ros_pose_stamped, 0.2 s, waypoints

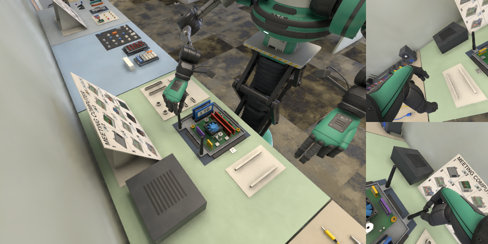R 534 -106 126, 5 -1 -100, 98 21 5, 0, tips 16 35 125, 16 56 126, 6 45 70, -10 41 62, -21 40 56. L 413 328 212, 0 -1 -100, -100 1 0, 68, tips 15 -5 125, 23 -88 126, 6 -89 126, -10 -40 66, -21 -39 59. Base. Camera 846 295 703, -39 -47 -79, -72 69 -5
right_pose: {position: {x: 0.5340, y: -0.1058, z: 0.1257}, orientation: {x: 0.628, y: 0.778, z: 0.013, w: 0.024}}
right_gripper: {position: 0.0000}
right_thumb: {thumb_x: 0.0165, thumb_y: 0.0353, thumb_z: 0.1253}
right_index: {index_x: 0.0160, index_y: 0.0558, index_z: 0.1258}
right_middle: {middle_x: 0.0064, middle_y: 0.0448, middle_z: 0.0696}
right_ring: {ring_x: -0.0098, ring_y: 0.0413, ring_z: 0.0621}
right_little: {little_x: -0.0215, little_y: 0.0403, little_z: 0.0562}
left_pose: {position: {x: 0.4131, y: 0.3283, z: 0.2120}, orientation: {x: 0.703, y: -0.712, z: 0.004, w: 0.001}}
left_gripper: {position: 0.0684}
left_thumb: {thumb_x: 0.0155, thumb_y: -0.0052, thumb_z: 0.1246}
left_index: {index_x: 0.0234, index_y: -0.0882, index_z: 0.1256}
left_middle: {middle_x: 0.0064, middle_y: -0.0888, middle_z: 0.1257}
left_ring: {ring_x: -0.0098, ring_y: -0.0402, ring_z: 0.0661}
left_little: {little_x: -0.0209, little_y: -0.0388, little_z: 0.0594}
base: {forward: 0.0000, left: 0.0000, turn_left: 0.000}

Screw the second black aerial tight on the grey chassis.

right_pose: {position: {x: 0.5339, y: -0.1051, z: 0.1260}, orientation: {x: 0.628, y: 0.778, z: 0.013, w: 0.024}}
right_gripper: {position: 0.0059}
right_thumb: {thumb_x: 0.0184, thumb_y: 0.0311, thumb_z: 0.1253}
right_index: {index_x: 0.0160, index_y: 0.0607, index_z: 0.1258}
right_middle: {middle_x: 0.0064, middle_y: 0.0447, middle_z: 0.0687}
right_ring: {ring_x: -0.0099, ring_y: 0.0413, ring_z: 0.0618}
right_little: {little_x: -0.0212, little_y: 0.0403, little_z: 0.0562}
left_pose: {position: {x: 0.4130, y: 0.3285, z: 0.2119}, orientation: {x: 0.703, y: -0.712, z: 0.004, w: 0.001}}
left_gripper: {position: 0.0683}
left_thumb: {thumb_x: 0.0154, thumb_y: -0.0050, thumb_z: 0.1246}
left_index: {index_x: 0.0234, index_y: -0.0884, index_z: 0.1256}
left_middle: {middle_x: 0.0064, middle_y: -0.0890, middle_z: 0.1258}
left_ring: {ring_x: -0.0099, ring_y: -0.0402, ring_z: 0.0662}
left_little: {little_x: -0.0210, little_y: -0.0389, little_z: 0.0589}
